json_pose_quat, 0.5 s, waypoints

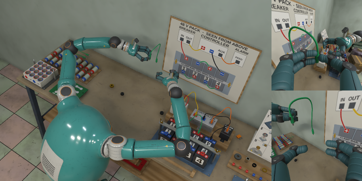R 595 -60 370, 54 81 -25, 83 -56 -1, 42, tips 0 -30 130, 12 29 131, -12 29 130. L 574 57 427, 54 -80 -25, -82 -57 3, 3, tips 0 12 130, 12 -7 131, -12 -10 132. Base. Camera -474 -866 1603, 49 48 -73, 74 -67 5
{"right": {"position": [0.595, -0.060, 0.370], "rotation": [0.291, -0.697, -0.370, -0.541], "gripper": 0.042, "thumb": [0.000, -0.030, 0.130], "index": [0.012, 0.029, 0.131], "middle": [-0.012, 0.029, 0.130]}, "left": {"position": [0.574, 0.057, 0.427], "rotation": [0.296, 0.704, -0.359, 0.536], "gripper": 0.003, "thumb": [0.000, 0.012, 0.130], "index": [0.012, -0.007, 0.131], "middle": [-0.012, -0.010, 0.132]}, "base": [0.000, 0.000, 0.000]}

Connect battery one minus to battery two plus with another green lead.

{"right": {"position": [0.595, -0.058, 0.369], "index": [0.012, 0.028, 0.131]}, "left": {"position": [0.578, 0.044, 0.427], "rotation": [0.286, 0.696, -0.360, 0.551], "gripper": 0.000, "thumb": [0.000, -0.007, 0.116], "index": [0.012, 0.007, 0.122], "middle": [-0.012, 0.008, 0.121]}}
